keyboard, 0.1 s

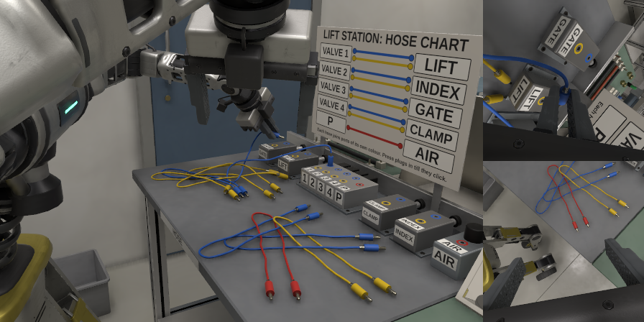R 12 113 472, 4 85 52, 99 5 -16, 100. L 84 319 1146, 50 75 43, 43 -65 63, 12. Base. Camera 431, 0 33 94, 100 0 0

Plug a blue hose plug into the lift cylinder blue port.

L> d9 r1 s1 i7 e9 j2 x12
